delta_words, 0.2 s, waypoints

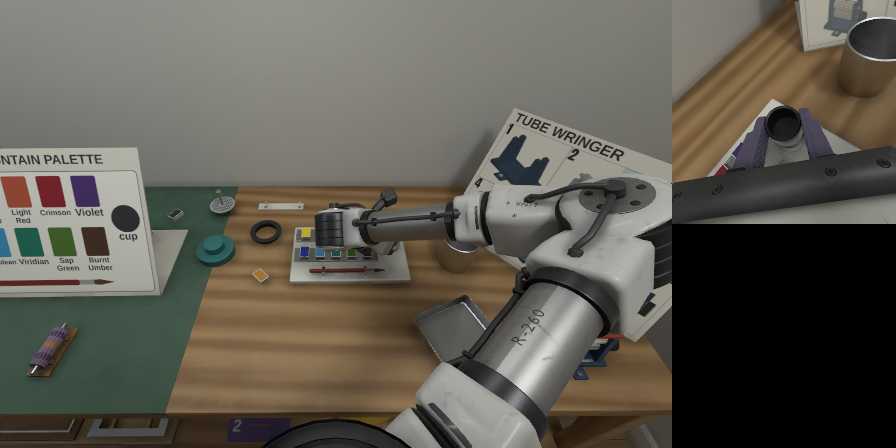R 122 535 513, 56 61 57, 72 -1 -70, 37. Base. Head 0 45. Camera 598, 0 71 71, 100 0 0

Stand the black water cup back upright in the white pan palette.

R right 1 down 2 tipaway 0 close 10 B500500500
